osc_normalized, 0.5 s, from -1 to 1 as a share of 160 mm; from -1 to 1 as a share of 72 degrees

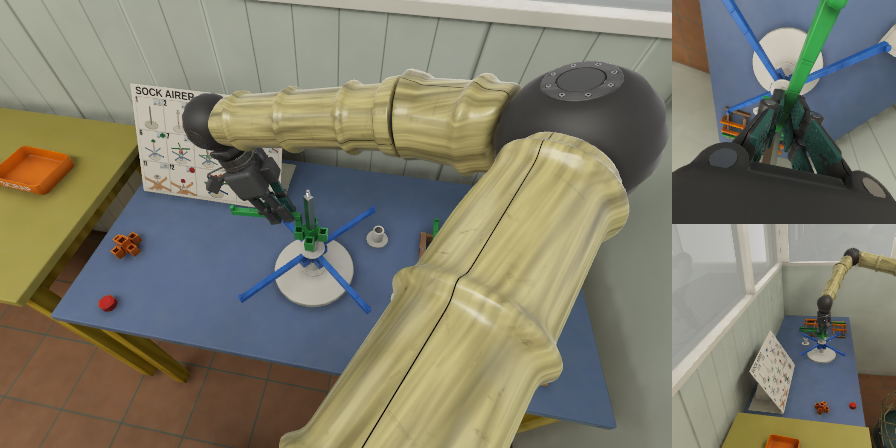R 684 -83 978, 5 -36 -93, 99 16 0, 11. Camera 273 -302 1552, 58 14 -80, 25 -97 1

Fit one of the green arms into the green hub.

[-0.004, 0.014, -0.047, 0.000, 0.000, 0.000, 1.00]
